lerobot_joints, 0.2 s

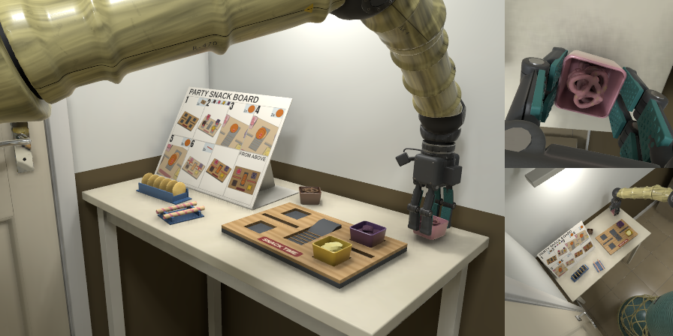R joints 112 32 27 63 -44 -59 -68, 923 -463 39, 0 0 -100, 97 -26 0, 55. Torso joints 659. Base. Camera -22 -773 417, 73 63 -27, 65 -76 0
{"j1.pos": 112.2, "j2.pos": 32.5, "j3.pos": 26.9, "j4.pos": 63.4, "j5.pos": -44.4, "j6.pos": -59.0, "j7.pos": -68.3, "grip.pos": 49, "t1.pos": 658.9, "forward.pos": 0.0, "left.pos": 0.0, "turn_left.pos": 0.0}

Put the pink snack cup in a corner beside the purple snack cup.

{"j1.pos": 115.9, "j2.pos": 32.2, "j3.pos": 26.2, "j4.pos": 66.6, "j5.pos": -44.4, "j6.pos": -60.0, "j7.pos": -67.1, "grip.pos": 45, "t1.pos": 659.2, "forward.pos": 0.0, "left.pos": 0.0, "turn_left.pos": 0.0}
